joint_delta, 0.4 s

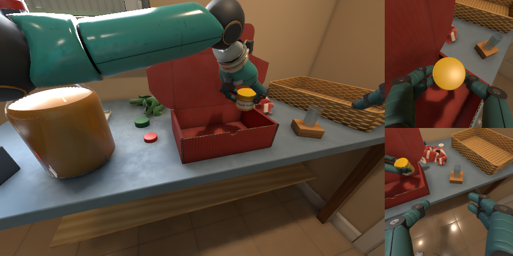R joints 26 46 -9 134 31 -87 125, 484 -254 192, 72 10 -69, 14 -99 1, 74, tips 0 -46 146, 12 45 147, -12 45 147. L joints 69 21 -49 77 35 -61 123, 641 -46 129, 60 -34 -73, -48 -88 1, 44, tips 0 31 145, 12 -31 147, -12 -30 146. Torso joints 473. Base. Head 12 32. Camera 196 18 286, 83 17 -53, 21 -98 0

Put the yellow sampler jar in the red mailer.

R498499499499499501500501t500499500i500500500m500500500 L476467473410481588485485t500484496i500514497m500511498 B500500500
